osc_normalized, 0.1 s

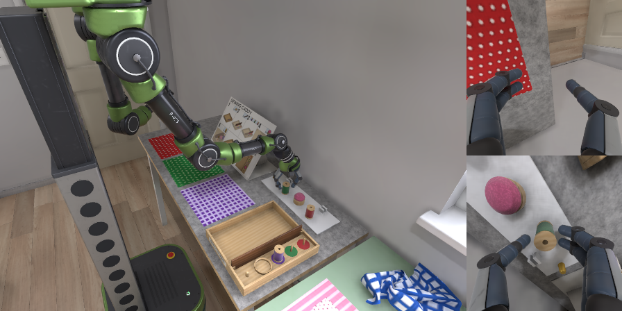R 647 -225 53, 0 0 -100, -86 50 0, 44, tips 0 -31 145, 12 30 146, -12 30 146. L 375 597 137, 8 37 -93, 21 90 38, 69, tips 0 44 146, 12 -43 146, -12 -43 146. Base. Camera -36 -910 837, 42 72 -56, 86 -50 0

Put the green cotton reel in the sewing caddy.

[0.000, 0.000, 0.000, 0.000, 0.000, 0.000, 0.46, 0.000, 0.035, 0.000, 0.000, -0.035, 0.000, 0.000, -0.035, 0.000, 0.000, 0.000, 0.000, 0.000, 0.000, 0.000, -0.10, 0.000, 0.000, 0.000, 0.000, 0.000, 0.000, 0.000, 0.000, 0.000, 0.000, 0.000, 0.000]
